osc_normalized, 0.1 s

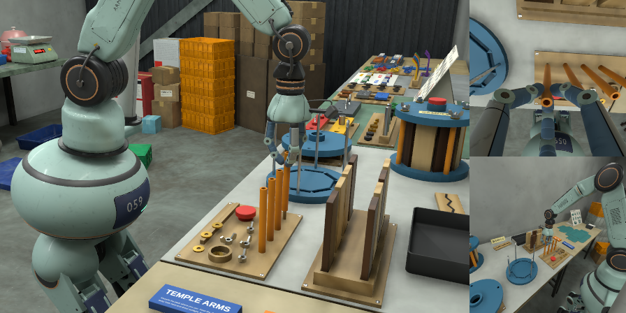R 425 62 157, 0 0 -100, -44 -90 0, 9, tips 0 -14 146, 10 6 146, -10 6 146. Base. Camera 698 -905 516, -36 87 -33, 92 38 0

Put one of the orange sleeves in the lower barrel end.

[0.003, 0.008, 0.141, 0.000, 0.000, 0.000, 1.00, 0.000, 0.000, 0.000, 0.000, 0.000, 0.000, 0.000, 0.000, 0.000, 0.000, 0.000, 0.000]
